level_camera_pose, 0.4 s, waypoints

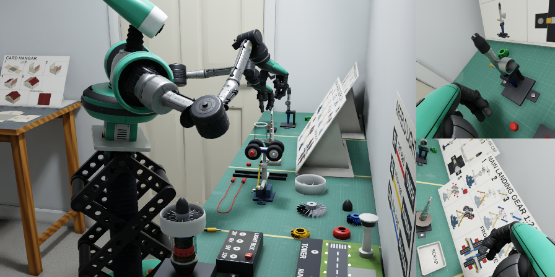R 207 353 1641, -1 100 0, 87 1 50, 33, tips 15 23 125, 24 71 125, 6 71 125, -10 40 66, -22 40 59. L 248 528 2186, 0 100 -1, -64 -1 -77, 34, tips 15 -22 125, 23 -71 125, 6 -71 125, -10 -40 66, -21 -39 60. Base. Camera 617, -1 29 96, 100 2 0
R552588660499600500587501550033t500500500i500500500m500500500r500500500l500500500 L562632797500600499436499423034t500500500i500500500m500500500r500500500l500500500 B500500500

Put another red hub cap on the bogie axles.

R552588660499600500587501550034t500500499r500501499l501500499 L566649796501600499439500421034t500500499l500500499
